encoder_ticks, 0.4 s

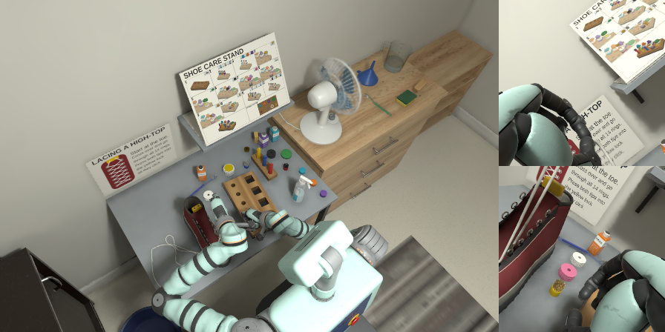R joints 31 11 -29 131 47 -128 96, 450 -47 144, 11 26 -96, 99 -6 10, 6, tips 15 26 91, 15 53 92, 5 36 62. L joints 68 39 -42 133 52 -118 111, 517 43 330, 57 -21 -79, -81 5 -59, 0, tips 15 -33 91, 17 -42 92, 5 -38 53. Torso joints 233. Base. Camera -18 365 1505, 42 -36 -83, -62 -78 3
2400,2178,1712,3542,2583,588,3145,6,15,26,91,15,53,92,5,36,62,2826,2494,1570,3563,2639,711,3314,0,15,-33,91,17,-42,92,5,-38,53,233,0,0,2048

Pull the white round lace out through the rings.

2400,2178,1712,3542,2582,589,3145,6,15,26,91,15,52,91,5,36,62,2871,2517,1607,3567,2687,697,3307,0,15,-39,88,17,-36,87,5,-38,53,233,0,0,2048
